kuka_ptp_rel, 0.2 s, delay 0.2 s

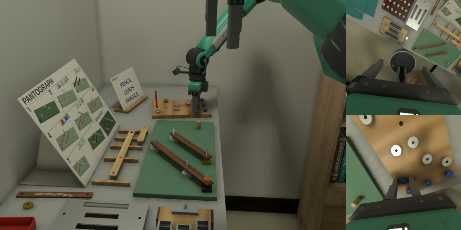R joints 27 92 -70 107 -104 48 -132, 346 -580 816, 0 -1 -100, -46 -89 1, 31. L joints 91 26 -65 108 100 -114 85, 493 73 1237, 0 0 -100, 0 -100 0, 110. Torso joints 718. Base. Camera 723 698 1361, -20 -90 -40, -98 21 0

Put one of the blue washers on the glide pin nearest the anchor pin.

R: GRIP(0.1)
